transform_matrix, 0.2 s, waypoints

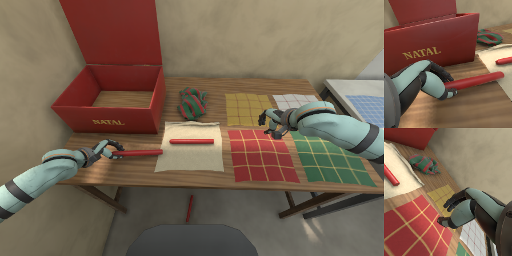R 480 -264 953, 10 2 -99, 98 18 10, 25, tips 13 21 104, 18 58 105, 3 58 105. L 429 282 857, 13 -55 -82, -97 -24 1, 17, tips 12 -23 104, 17 -52 105, 3 -53 106. Base. Head 0 46. Camera 121 0 1395, 63 0 -78, 0 -100 0
right matrix: -0.180 0.978 0.102 0.480 0.984 0.179 0.016 -0.264 -0.002 0.103 -0.995 0.953; gripper: 0.025; thumb: 0.013 0.021 0.104; index: 0.018 0.058 0.105; middle: 0.003 0.058 0.105
left matrix: 0.201 -0.971 0.131 0.429 -0.800 -0.240 -0.551 0.282 0.566 0.006 -0.824 0.857; gripper: 0.017; thumb: 0.012 -0.023 0.104; index: 0.017 -0.052 0.105; middle: 0.003 -0.053 0.106
base: 0.000 0.000 0.000
head: 0.001 0.799

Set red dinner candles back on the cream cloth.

right matrix: -0.180 0.978 0.101 0.480 0.984 0.179 0.017 -0.264 -0.002 0.103 -0.995 0.952; gripper: 0.024
left matrix: 0.178 -0.979 0.105 0.435 -0.835 -0.206 -0.511 0.293 0.522 0.003 -0.853 0.863; gripper: 0.002; thumb: 0.013 -0.033 0.101; index: 0.017 -0.047 0.104; middle: 0.003 -0.049 0.104
